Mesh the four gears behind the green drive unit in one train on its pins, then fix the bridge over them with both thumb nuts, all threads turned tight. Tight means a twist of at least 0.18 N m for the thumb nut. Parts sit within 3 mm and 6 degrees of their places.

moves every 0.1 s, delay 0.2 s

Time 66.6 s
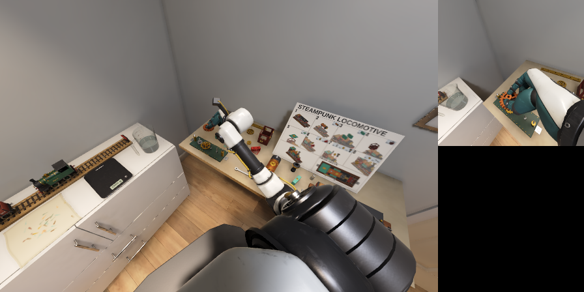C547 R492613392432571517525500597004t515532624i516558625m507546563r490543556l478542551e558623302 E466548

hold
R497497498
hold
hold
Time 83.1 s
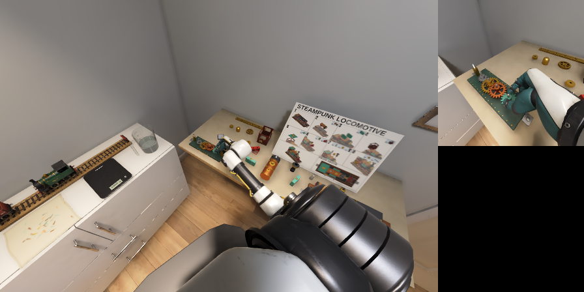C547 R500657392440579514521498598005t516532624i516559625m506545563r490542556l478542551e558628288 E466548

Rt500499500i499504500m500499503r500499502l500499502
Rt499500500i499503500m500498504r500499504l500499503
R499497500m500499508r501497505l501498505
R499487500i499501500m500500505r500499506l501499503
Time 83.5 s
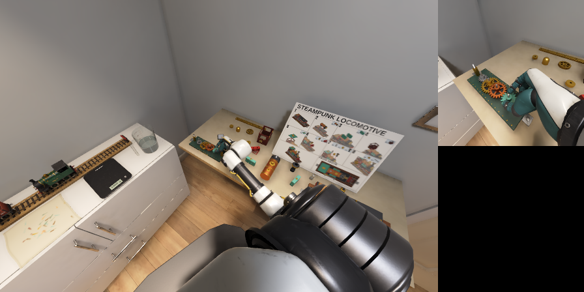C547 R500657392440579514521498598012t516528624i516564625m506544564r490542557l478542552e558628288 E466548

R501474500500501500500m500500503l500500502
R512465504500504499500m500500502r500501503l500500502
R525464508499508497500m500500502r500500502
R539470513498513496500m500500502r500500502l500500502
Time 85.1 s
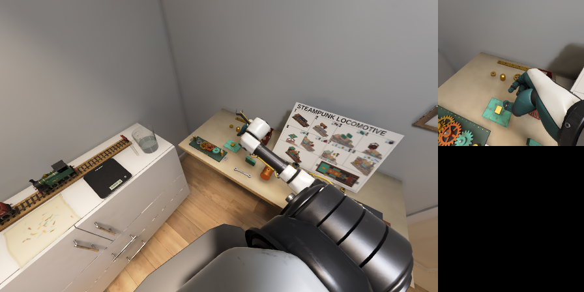C547 R533638405456585529555500583012t515528624i515566626m507543574r490540566l479539559e581612300 E466548

B516492500
B528486501
B536482501
B542479501
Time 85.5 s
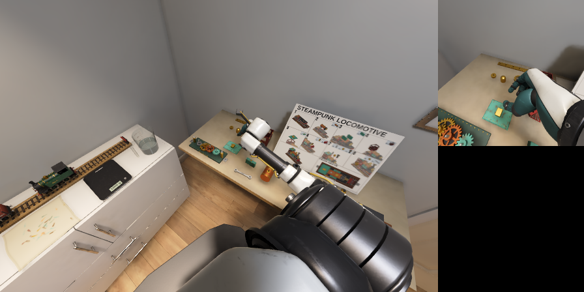C547 R533637406456585530555499583012t515528624i515566626m507543574r490540566l479539559e580612304 E466548

B543478501
B542479501
B536482501
B527486501
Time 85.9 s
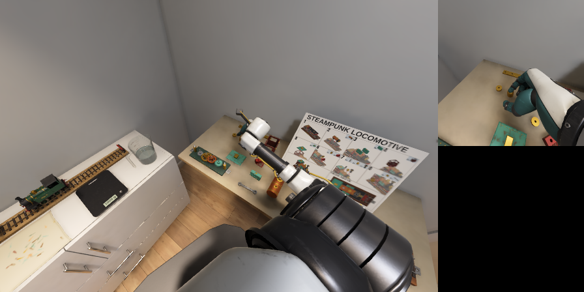C548 R533639404456585529555500583012t515528624i515566626m507543574r490540566l479539559e581612299 E466548

B516492501
hold
hold
hold
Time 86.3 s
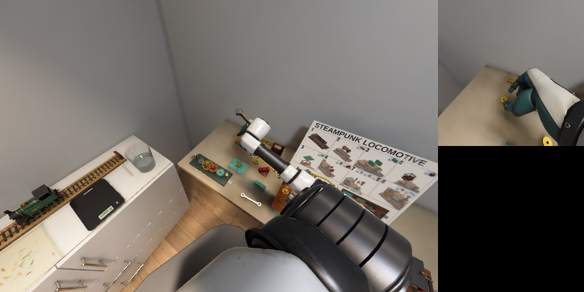C548 R533638403456585529555500583012t515528624i515566626m507543574r490540566l479539559e582611298 E466548

hold
hold
hold
hold
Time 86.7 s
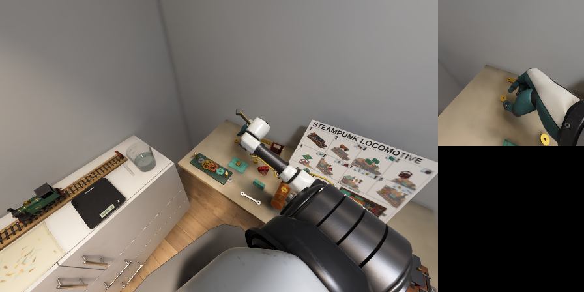C547 R533638405456585529555500583012t515528624i515566626m507543574r490540566l479539559e581612301 E466548

hold
hold
hold
hold
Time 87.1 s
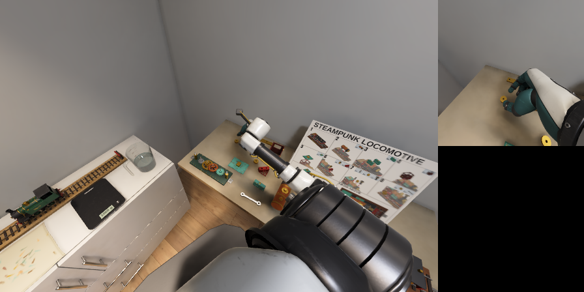C547 R533638404456585529555500583012t515528624i515566626m507543574r490540566l479539559e581612300 E466548

R510502504499504499500t500494500i500506500
R522505508498507498500
R536509513498511497500
R544512515497514497500
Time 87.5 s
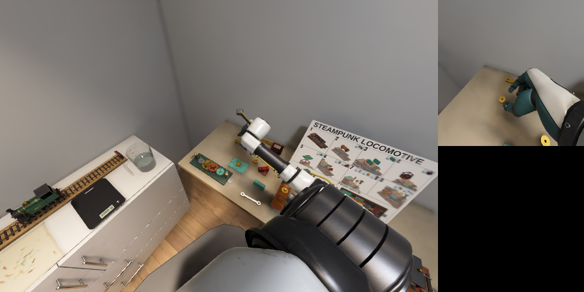C547 R537639406458586530559500581018t515524624i515570626m507543574r490540566l479539559e582611301 E466548

R549514517497516496500
R549514517497517496500
R545516516497515496500
R537518513497513497500
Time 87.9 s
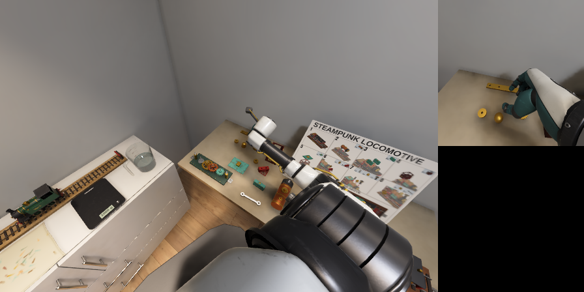C547 R556645413469589533574501568020t515522624i515571626m507543574r490540566l479539559e583608304 E466548

R522519508498508498500
R509518503
R501511499
hold
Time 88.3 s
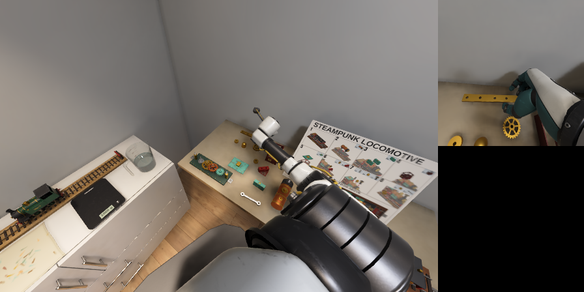C547 R566653416475591534581501558021t515522624i515571626m507543574r490540566l479539559e578610306 E466548

hold
hold
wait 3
R497504506
R494511512
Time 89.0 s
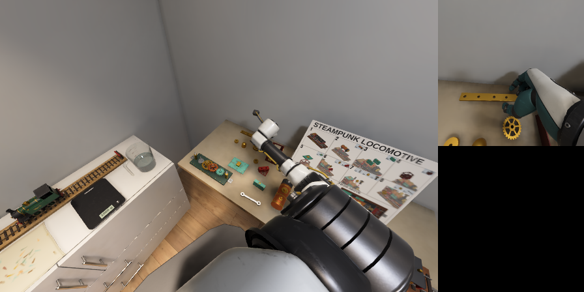C547 R566654416475591534581500558021t515522624i515571626m507543574r490540566l479539559e578610306 E466548

R493517514500501499500
R494520511
R496519505
R498515501501500500500
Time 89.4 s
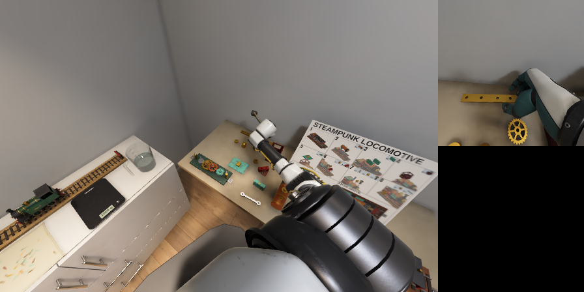C547 R565659421476591534582500558021t515522624i515571626m507543574r490540566l479539559e568614309 E466548

R499507498
hold
R497498497
R493498497
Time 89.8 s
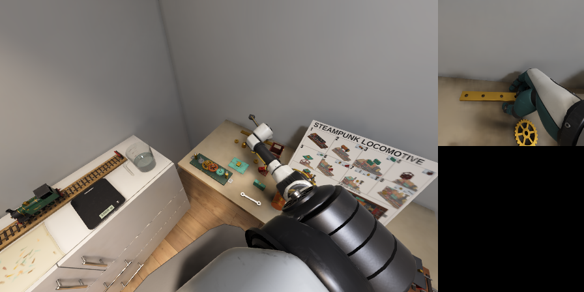C547 R564665422476591535582500558020t515522624i515571626m507543574r490540566l479539559e565615309 E466548

R491498496
R490498495
R489498494
R489499495
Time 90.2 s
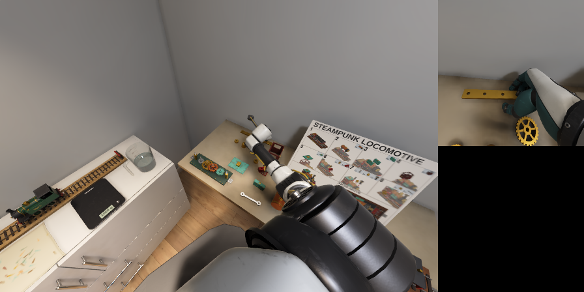C547 R562665421476591535582499558021t515522624i515573626m507543574r490540566l479539559e565616308 E466548

R490498495
R491497496
R494492497i500498499
R497485499499499500500
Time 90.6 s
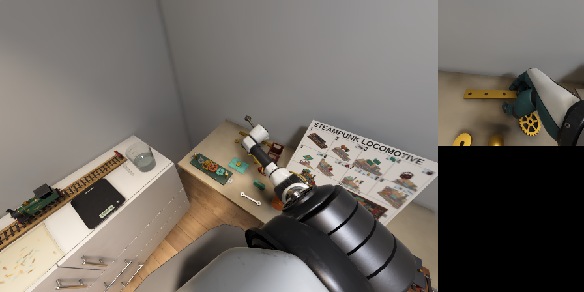C547 R558665419476591535582499558021t515522624i515573626m507543574r490540566l479539559e563617307 E466548

R499478500497497497500
R500474500495494494500
R498476500492491492500i500501500
R497481500491489491500i500501501
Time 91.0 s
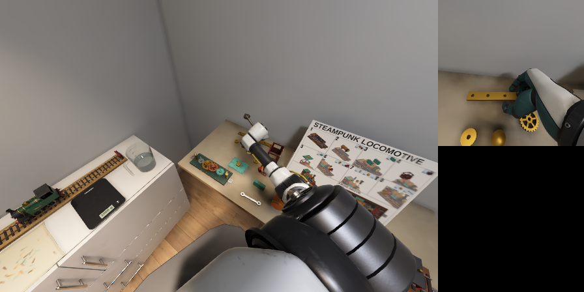C547 R557659419477592532580499560020t515522624i515571625m507543574r490540566l479539559e565616309 E466548

R496484500490488490500
R497485500490488489500
R496485500489488489500
R496486499490489489500
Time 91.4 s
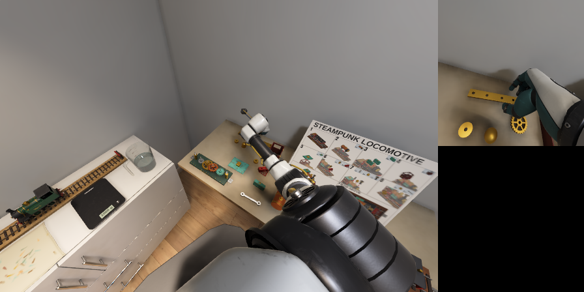C547 R557653419486597518570498571021t515522624i515572626m507543574r490540566l479539559e563613313 E466548

R496488499491490490500
R497490499493492492500
R498493499495495496500
R500496498498498498500
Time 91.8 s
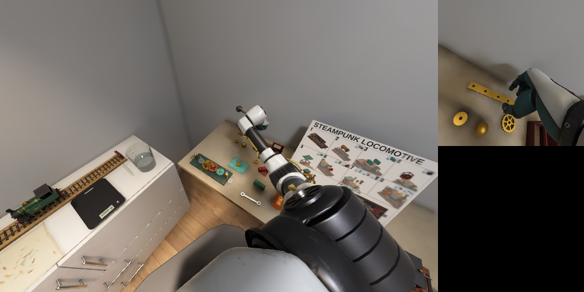C547 R556648418498600503559499581021t515522624i515572626m507543574r490540566l479539559e559611318 E466548

R500498498
hold
hold
Rt500499500i500501500
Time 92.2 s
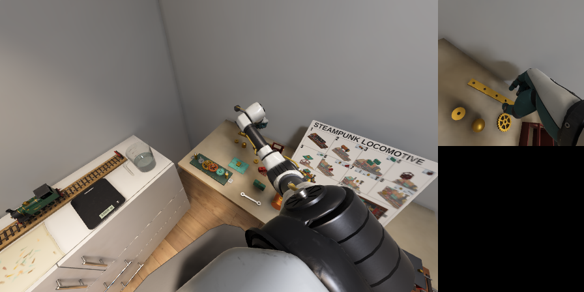C547 R556648418501600500557500582021t515522624i515572626m507543574r490540566l479539559e558611318 E466548

Rt499492501i499510501
Rt500480502i500521501
Rt500472500i500529499
Rt501474498i501523497
hold
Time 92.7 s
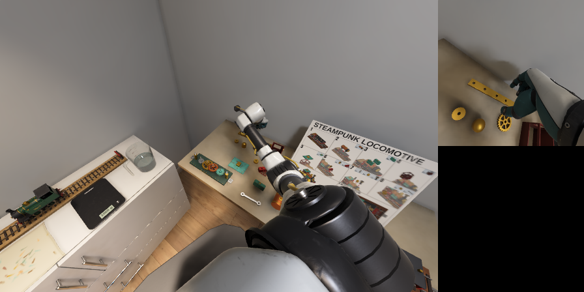C547 R556648418500600500557500582050t515503626i515592627m507543574r490540566l479539559e558611318 E466548

Rt500493498
hold
hold
R501501499t500511501i500489501
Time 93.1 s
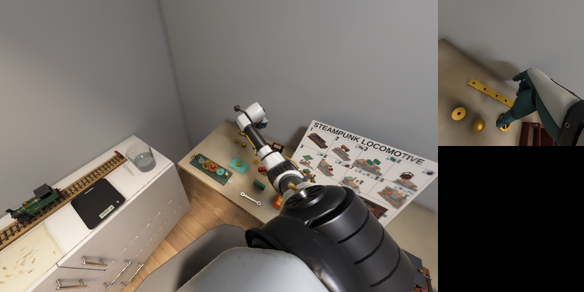C547 R556648418500600500557500582072t515488623i515605624m507543574r490540566l479539559e558611318 E466548

R503504499500499500500
R504505499t500513501i500487500
R504505500t500510496i500487489
R503505499t500511490i500486484
R503506499500499500500t501513483i501489484
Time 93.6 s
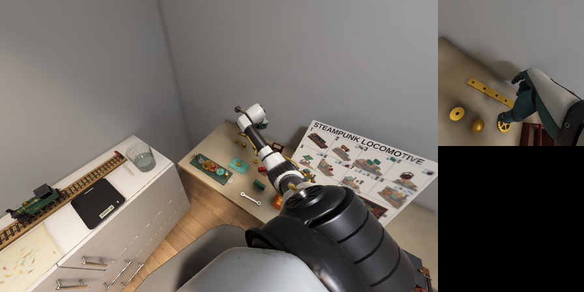C547 R557650418500600500556500583052t515501624i515591625m507543574r490540566l479539559e558611318 E466548

R503506499i501490492
R503505499t501511491i501491497
R503505499500499500500t500509497i500495500
R503505500t499502499i500498499
